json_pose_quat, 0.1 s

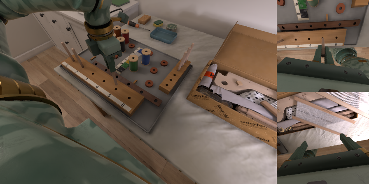R 537 -430 323, 0 0 -100, 0 -100 0, 110. L 368 293 181, 0 1 -100, -28 -96 -1, 11. Base. Head 36 57. Camera 193 42 464, 44 32 -84, 59 -80 0
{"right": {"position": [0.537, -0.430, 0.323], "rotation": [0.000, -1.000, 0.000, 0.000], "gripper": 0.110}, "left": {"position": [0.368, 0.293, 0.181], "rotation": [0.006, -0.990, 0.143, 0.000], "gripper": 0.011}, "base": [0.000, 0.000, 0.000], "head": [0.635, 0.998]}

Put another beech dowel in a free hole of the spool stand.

{"left": {"position": [0.363, 0.298, 0.172], "rotation": [0.006, -0.990, 0.142, 0.004], "gripper": 0.000}}
